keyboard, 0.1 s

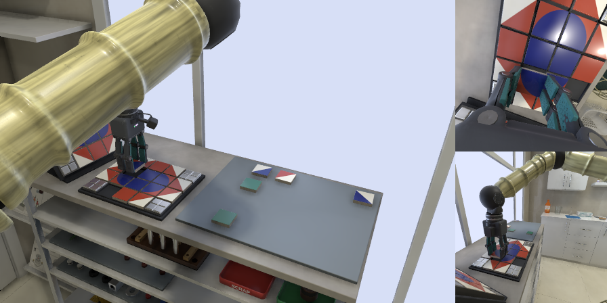R -267 579 958, 0 100 0, -44 0 -90, 48. Camera 630, 0 50 87, 100 -1 0

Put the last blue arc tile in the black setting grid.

> a1 f4 w1 x6
